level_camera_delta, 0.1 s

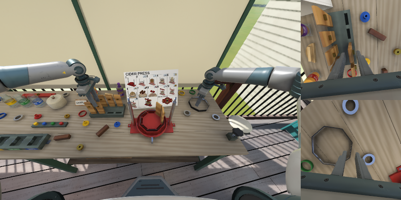R 371 581 520, 0 100 0, -65 0 -76, 28. L -369 508 461, 0 100 0, 2 0 -100, 35. Base. Head -1 46. Camera 663, 0 72 69, 100 0 0

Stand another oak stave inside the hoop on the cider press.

R500500500 L500509500500500500500 B500500500
